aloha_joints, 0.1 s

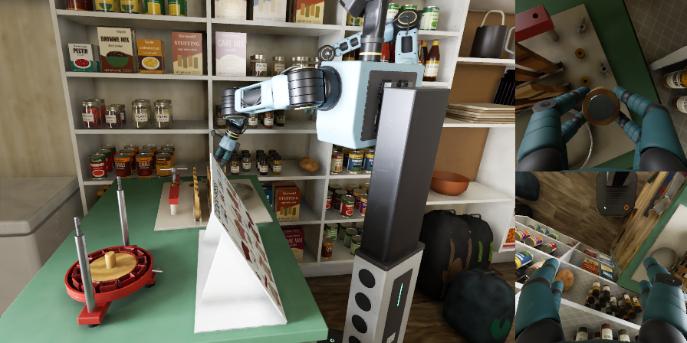R joints -19 147 35 122 -42 66 139, 376 -167 358, 0 0 -100, 0 100 0, 112, tips 19 -66 131, 19 66 131, -19 66 131, -19 -66 131. L joints 78 15 -100 55 -118 72 2, 640 172 109, 30 27 -92, 69 -73 0, 28, tips 19 22 129, 19 -22 130, -19 -23 130, -19 23 130. Torso joints 878. Base. Camera -520 825 507, 76 -57 -31, -59 -81 3
[1.356, 0.265, -1.737, 0.960, -2.055, 1.254, 0.043, 0.25, 0.019, 0.022, 0.129, 0.019, -0.022, 0.130, -0.019, -0.023, 0.130, -0.019, 0.023, 0.130, -0.338, 2.561, 0.606, 2.134, -0.735, 1.155, 2.433, 1.00, 0.019, -0.066, 0.131, 0.019, 0.066, 0.131, -0.019, 0.066, 0.131, -0.019, -0.066, 0.131, 0.878, 0.000, 0.000, 0.000]

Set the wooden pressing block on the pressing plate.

[1.468, 0.355, -1.698, 1.128, -2.012, 1.390, 0.070, 0.12, 0.018, -0.002, 0.119, 0.019, 0.017, 0.108, -0.019, 0.018, 0.107, -0.019, -0.017, 0.107, -0.337, 2.561, 0.606, 2.135, -0.736, 1.155, 2.434, 1.00, 0.019, -0.066, 0.131, 0.019, 0.066, 0.131, -0.019, 0.066, 0.131, -0.019, -0.066, 0.131, 0.878, 0.000, 0.000, 0.000]
